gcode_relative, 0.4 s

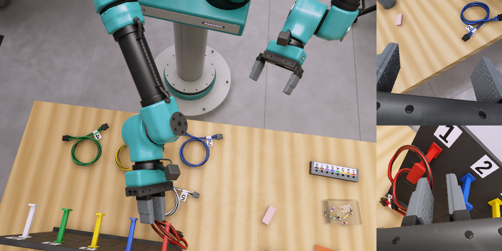R 872 123 223, 92 34 -21, 39 -61 69, 21. L 461 333 188, 87 -22 -45, -40 -83 -38, 94. Camera 861 198 868, -31 -7 -95, -24 97 0

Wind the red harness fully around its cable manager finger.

T1 G91 G1 X-5.4 Y-1.3 Z-0.5
